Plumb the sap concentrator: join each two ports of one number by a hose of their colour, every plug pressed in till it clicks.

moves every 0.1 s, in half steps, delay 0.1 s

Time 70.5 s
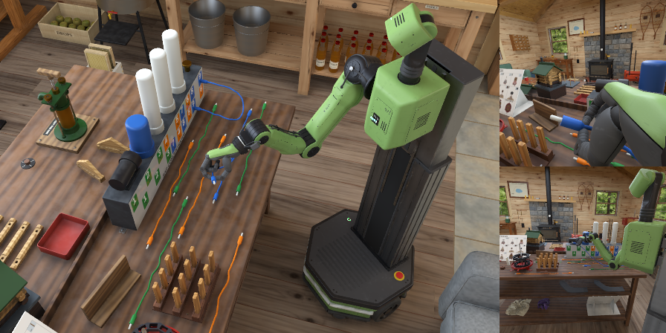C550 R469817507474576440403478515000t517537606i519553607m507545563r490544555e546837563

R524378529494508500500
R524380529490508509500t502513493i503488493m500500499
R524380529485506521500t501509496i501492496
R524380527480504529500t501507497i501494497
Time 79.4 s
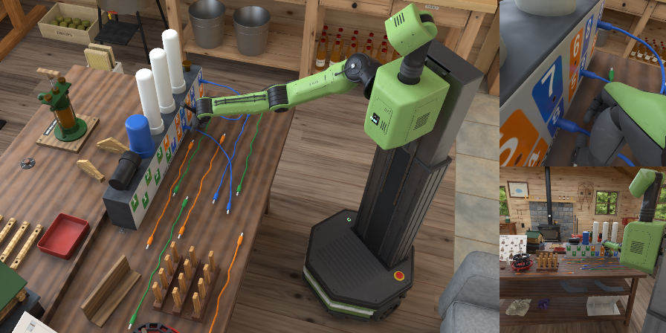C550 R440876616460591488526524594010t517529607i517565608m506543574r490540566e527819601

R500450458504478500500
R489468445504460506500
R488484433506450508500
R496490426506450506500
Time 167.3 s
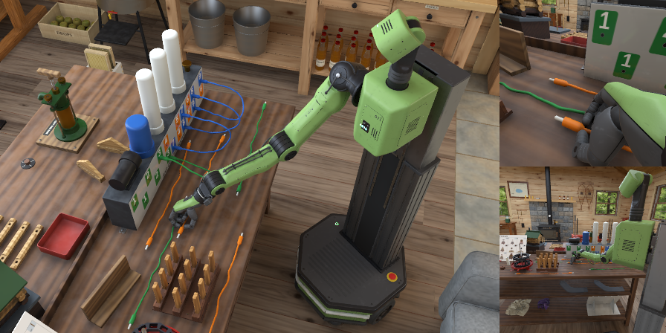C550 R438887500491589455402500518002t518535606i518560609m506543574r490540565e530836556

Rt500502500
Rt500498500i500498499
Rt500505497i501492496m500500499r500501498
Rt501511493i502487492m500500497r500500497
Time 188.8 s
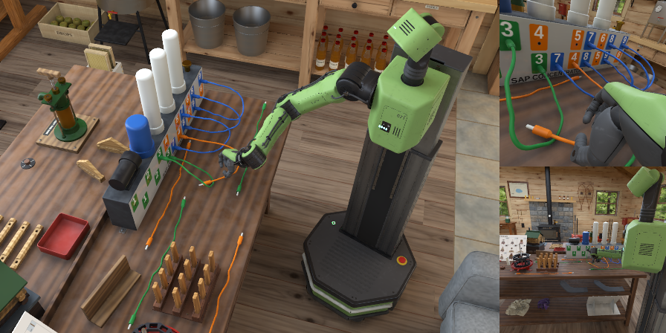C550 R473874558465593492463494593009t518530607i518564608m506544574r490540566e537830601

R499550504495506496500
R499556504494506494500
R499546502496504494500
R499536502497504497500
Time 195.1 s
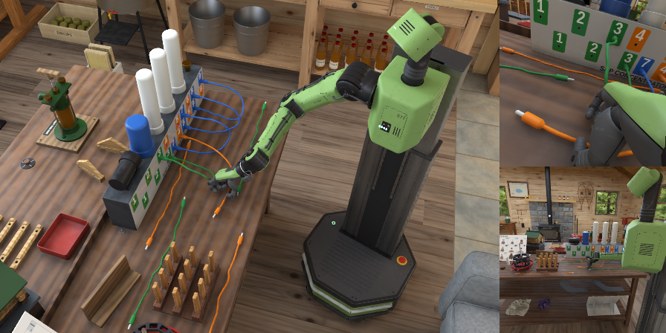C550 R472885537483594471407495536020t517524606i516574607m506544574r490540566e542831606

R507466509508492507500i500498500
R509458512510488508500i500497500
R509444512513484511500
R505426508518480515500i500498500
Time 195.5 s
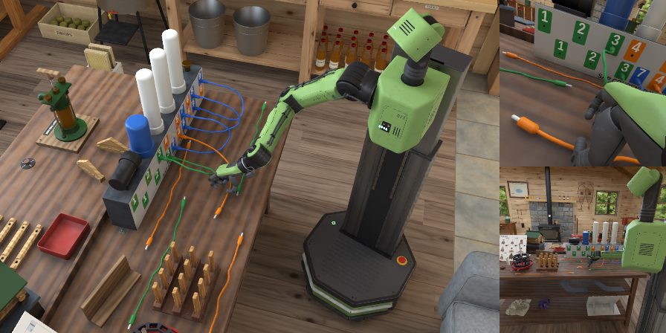C550 R473878539480595476405488529019t517524606i517572607m506544574r490540566e538824611

R504408506521476518500i500498500
R503396503526476522500
R504416501521480518500
R503456499511490510500
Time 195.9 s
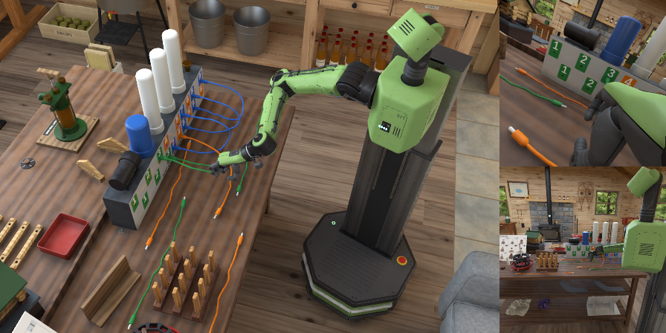C550 R474861541472595485404474513018t517524606i517570607m506544574r490540566e530811616

hold
hold
hold
hold
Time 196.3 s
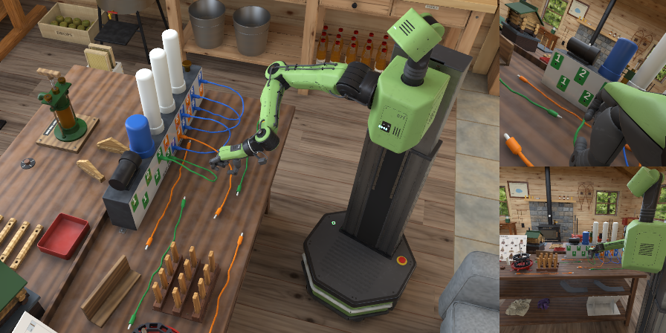C550 R474856541468594488405469508017t517524606i517569607m506544574r490540566e527806617

hold
hold
hold
R515490478494494500500t501504500i501495500
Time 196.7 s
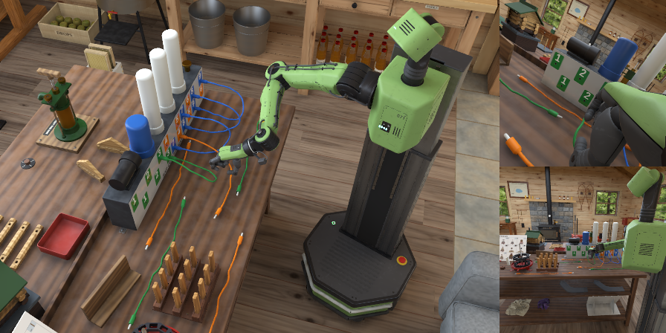C550 R474856541468594488405469508017t517524606i517569607m506544574r490540566e527806617

R530484451486490497500
R546492427473488492500
R554508411464488487500t500502500
R558520404460490481500i499500500
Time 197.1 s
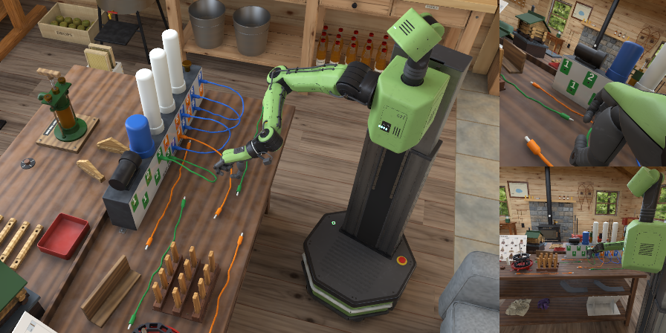C550 R479854532472593478404472505012t518528606i518565607m506544574r490540566e530812615

R560526400458492481500t500500499i500497499
R560530400459494479500t500501500i500499500
R561532403461496477500t500503499i500497499m500500499
R560534405465496479500t500501501i500501501m500500501
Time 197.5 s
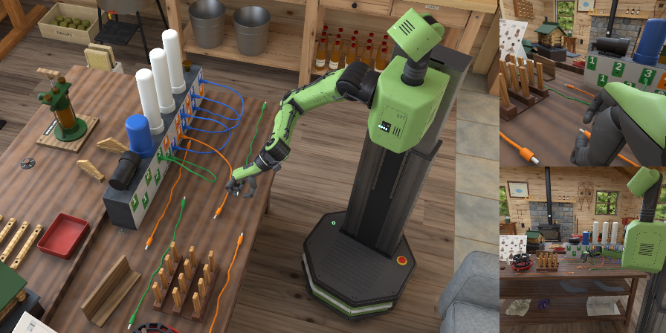C550 R491859511486586451401487506010t517529606i518563607m506544574r490540566e544834604

R559532407470498478500
R552530415473498480500m500500501
R544524431480500484500
R527514461489500490500
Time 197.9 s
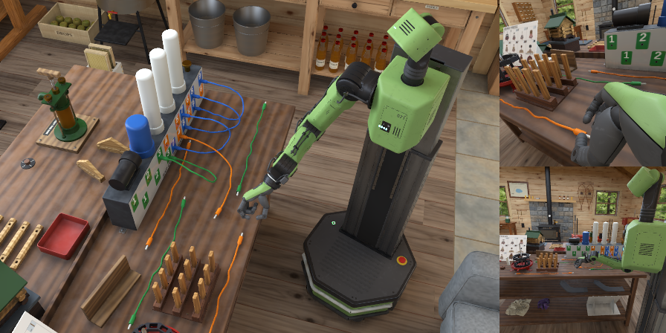C550 R503864492499574433400503505009t517530606i518564608m506544575r490540566e560848588

R512506485
hold
hold
B500500499
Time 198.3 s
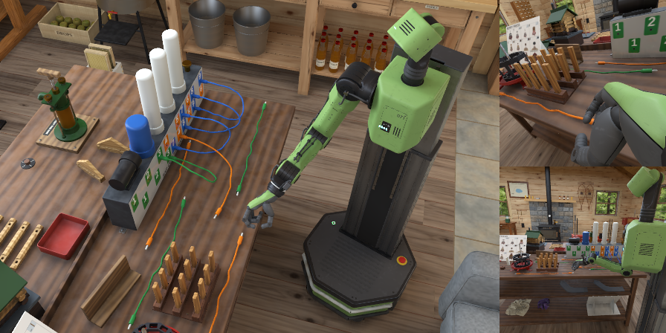C550 R507866486502570429400508505009t517530607i518564608m506544575r490540566e565850583

B502500492
B505500477
R499500502 B509500459
B511499444
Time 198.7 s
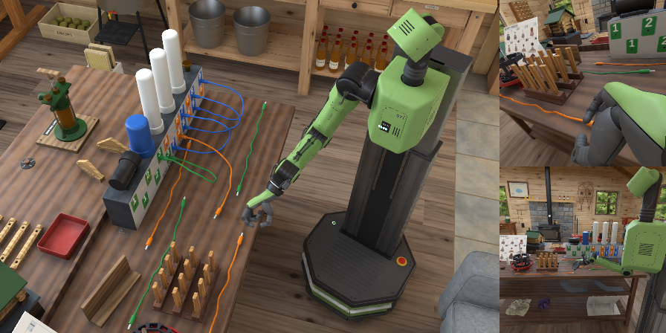C550 R505866489501570429401508507009t517530607i518564608m506544575r490540566e565850584

R498500501 B513499434
R500500502 B515499428
B516499427
B515499429
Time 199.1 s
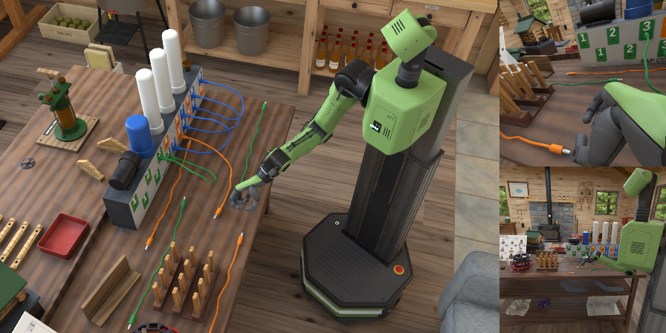C550 R490866511486570430404508527009t517530607i518564608m506544575r490540566e568850593

B513499437
B511499448
B507500464
B504500481
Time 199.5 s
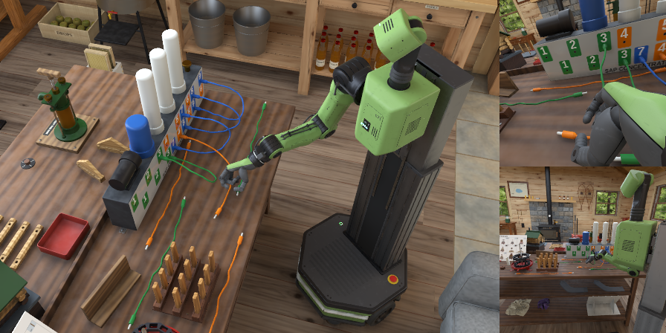C550 R481866530476570433410508542009t517530607i518564608m506544575r490540566e571850598

R500500498
hold
R500498498
hold
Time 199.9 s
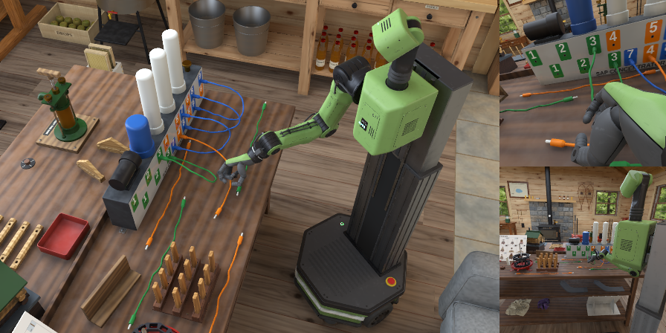C550 R480866534473570434411508545009t517530607i518564608m506544575r490540566e572850599

hold
hold
R489500491513488509500
R477500484523476518500
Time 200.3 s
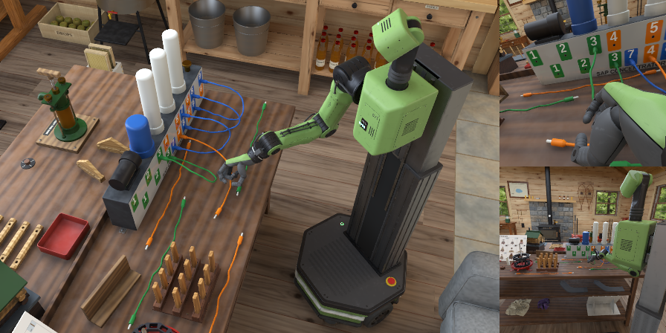C550 R480866534474571434411508544009t517530607i518564608m506544575r490540566e572850599

R470506478532470522500
R472518478531470518500
R479532481527476510500
R487544487520486503500
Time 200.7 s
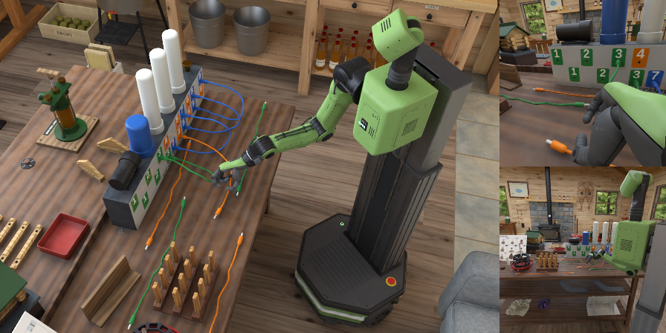C550 R474869530476580445404488525009t517530607i518564608m506544575r490540566e568851594

R494544494512494497500
R496538498506500494500
R498522500
hold
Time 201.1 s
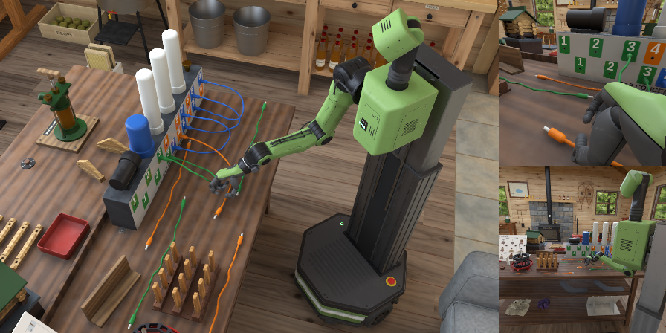C550 R473877529480585451403489520009t517530607i518564608m506544575r490540566e567851590

hold
R502500500500500500500
hold
R497508488498502496500
R492520467493504492500
R489532457491504489500
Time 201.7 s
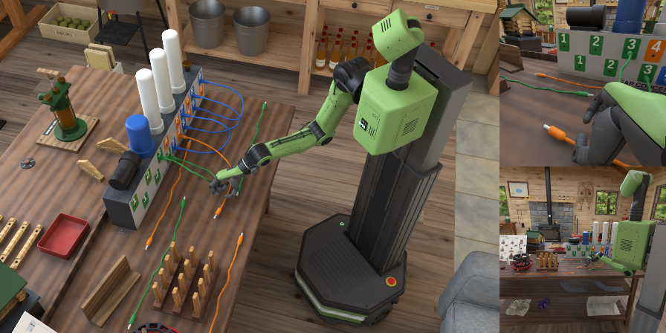C550 R473879527481584450403491521009t517530607i518564608m506544575r490540566e567852586

R491536463495504488500
R494534478497502490500
R497528492499502492500
R500522498502502494500
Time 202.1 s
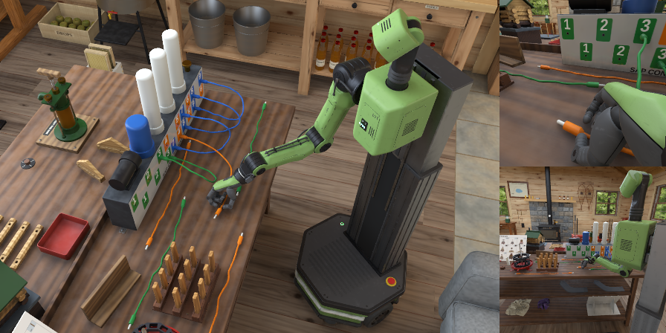C550 R471885521486584447403498523009t517530607i518564608m506544575r490540566e565852580

hold
hold
hold
Rt500504500i500496500
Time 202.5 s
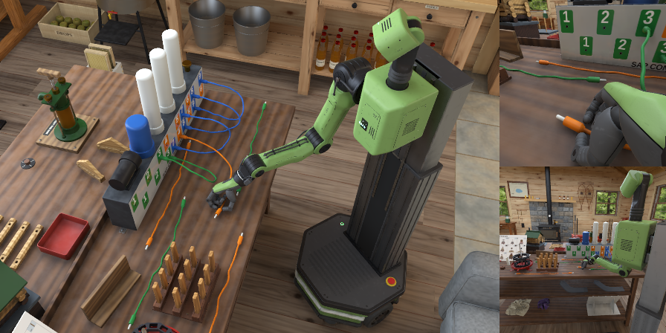C550 R471887520488584448403500523009t518530606i518564608m506544575r490540566e564852579

Rt500505500i500495500
hold
Ri501495500
Ri501495500
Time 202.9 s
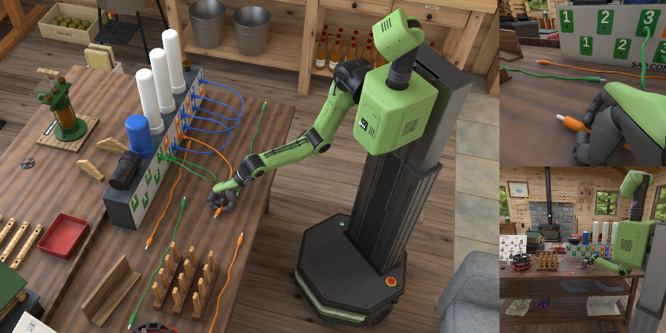C550 R471887520488584448403500523003t518534606i518560608m507544575r490540566e564852579

Rt499496500i500498500
Rt500503498i501495498m500500498r500500499
Rt501510494i502490494m500500497r500500497
R502500502t502516492i503486492m500500497
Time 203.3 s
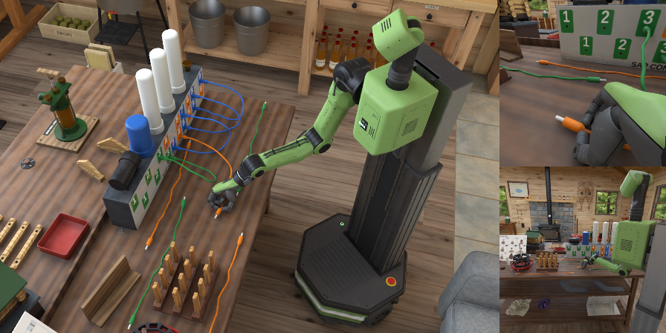C550 R471887520488584448403500523003t518533606i519557607m507544574r490540566e564852579

R503478508498500504500m500500497r500500497
R503448512497500510500t501512494i502489494m500500497r500500497
R503414508495502510500t500507497i501494497m500500497
R504392500492506507500t500505499i501496499m500500497r500500497
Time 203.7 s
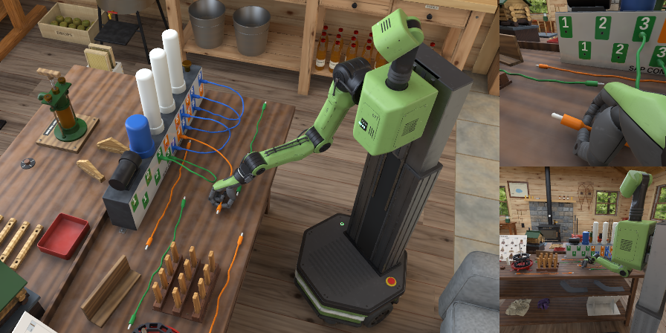C550 R471883522485584447403498524000t518537605i519554606m507544570r490540562e565852581

R500378494488514497500t500505498i501495498m500500497r500501497
R496378496483524487500t500507497i501494497m500500497
R487398509483534479500t501509496i502491496m500500497r500501498
R480426523486540473500t501510495i502490495m500500497r500501498
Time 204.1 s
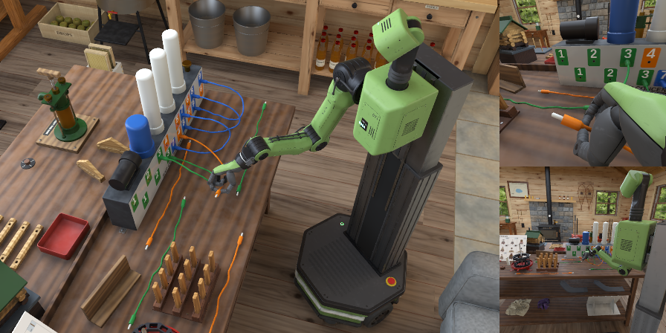C550 R471856522480578441407503536000t518537606i519555607m507544566r490541558e557850580

R470456536488544471500t502512494i502489494
R465476543492548470500t501511494m500501498
R457492551494550472500t502509496i499492496r500501499
R454498555496550474500t502507497i501494497
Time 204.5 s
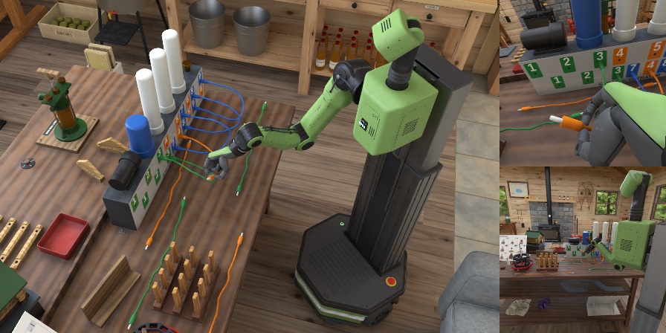C550 R466848528478578441422522559000t516537606i519553607m507544563r490542556e547846578

R452504561496552478500
R450508566497552480500
R449514570499554482500
R449516572499554484500
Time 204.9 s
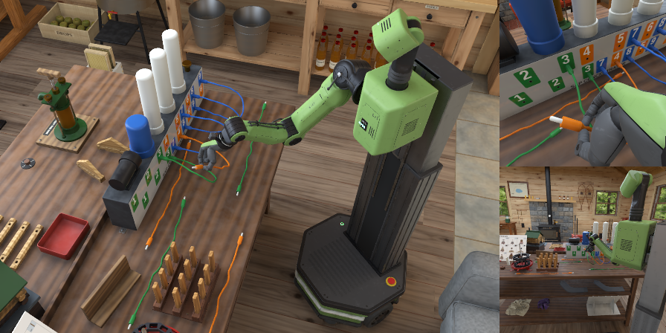C550 R454849542470581449457536583000t516537606i519554607m507545563r490543556e533838580

R449518574499554486500
R449522576499554488500
R449528576497554488500
R453534571497550490500t502509496i501492496
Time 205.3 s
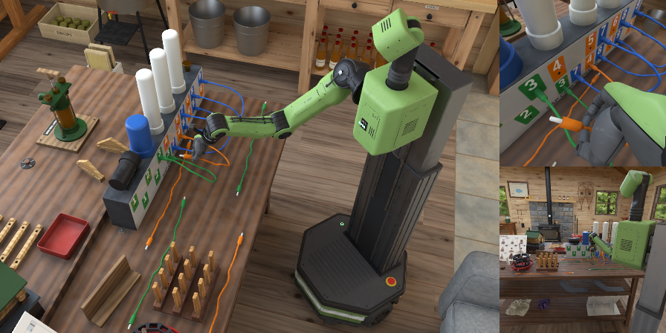C550 R445853555462583460491540591000t516537606i519554607m507545563r490543556e527832581

R460536559498540494500t503510495i502491495
R469536546498528496500t503512494i502490494
R476534532498518498500t503514492i502488493
R481530519498510498500t503515491i502487492
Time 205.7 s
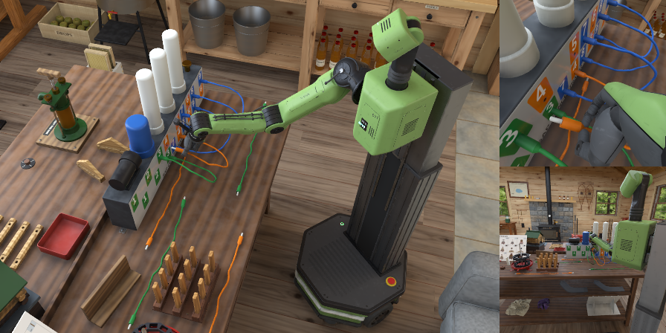C550 R436861567456585470519541589000t516537606i519553607m507545563r490543556e520826581

R491518509t502511494i501490494
Rt502507497i500494497
R502500502
hold
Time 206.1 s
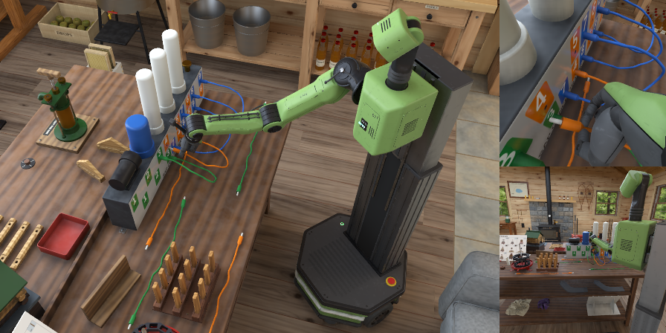C550 R433865570456585472524542588000t516537606i520553607m507545563r490543556e519824580

Rt502508496
R500500500500500500500
hold
hold
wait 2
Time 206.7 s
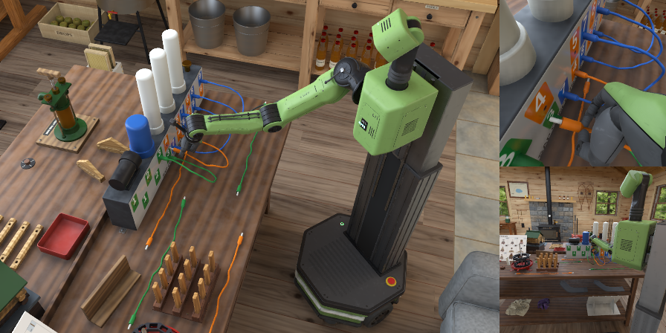C550 R433865570455585472524542588000t516537606i519553608m507545563r490543556e519824580

hold
hold
hold
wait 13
R498500506
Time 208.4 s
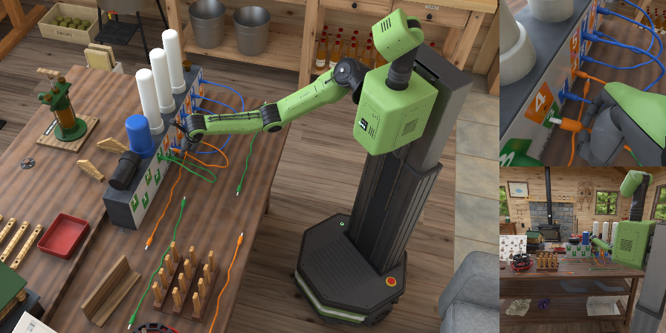C550 R433865570455585472524542588000t516537606i519553608m507545563r490543556e519824580

R497502512502500500500
R495502516
R495502514502500500500
R491502511
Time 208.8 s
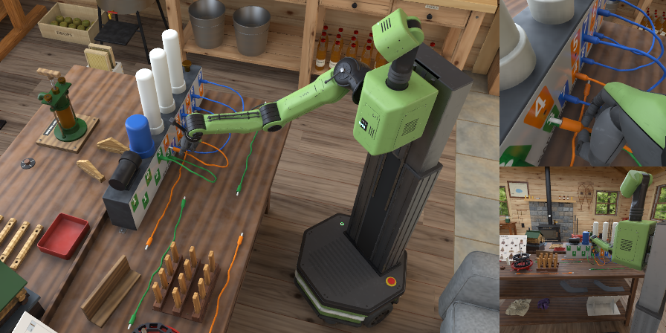C550 R433865572456585472524541588000t516537606i519553608m507545563r490543556e519824581

R488500507500500500500
R484498505
R484498503498500500500
R490494501
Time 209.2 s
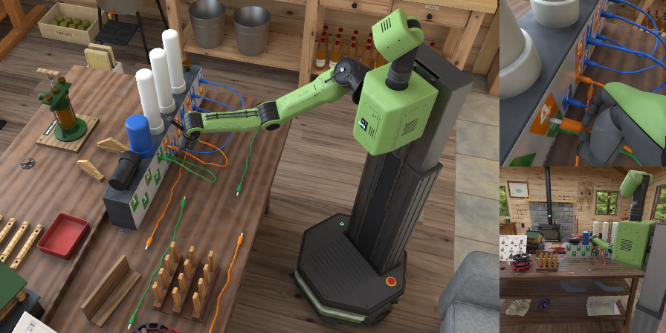C550 R430865574456585472524541588000t516537606i519553608m507545563r490543556e517822581

R498486496
R500480496t503509495i501491495
R496480496t503511494i502490494
R494480496t503512493i502489493
